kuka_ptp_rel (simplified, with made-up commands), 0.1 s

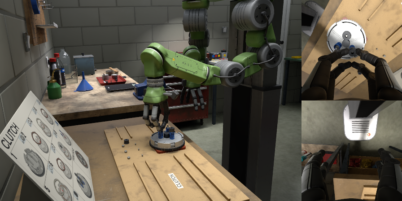R joints -48 -56 26 144 116 152 75, 149 -120 56, 0 0 -100, 0 100 0, 126, tips 18 -74 147, 18 74 147, -18 74 147, -18 -74 147. L joints -5 -23 81 55 60 -148 -81, 470 166 93, 0 0 -100, 83 55 0, 14, tips 19 16 147, 18 -14 146, -18 -6 143, -18 7 143. Torso joints 728. Base. Camera 820 993 430, -36 -90 -26, -92 38 -4

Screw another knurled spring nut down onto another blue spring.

R: PTP_REL {A1 -0.01, A2 -0.03, A3 0.07, A4 -0.02, A5 -0.04, A6 0.04, A7 -0.03}
L: PTP_REL {A1 0.05, A2 -0.23, A3 -0.54, A4 1.25, A5 0.87, A6 -0.83, A7 -5.65}
L: GRIP(0.0)
L: SET_thumb({thumb_x -0.1, thumb_y 3.4, thumb_z 1.4})
L: SET_index({index_x 0.0, index_y -4.8, index_z 1.9})
L: SET_middle({middle_x 0.0, middle_y -1.1, middle_z 0.9})
L: SET_ring({ring_x 0.0, ring_y 1.1, ring_z 0.9})
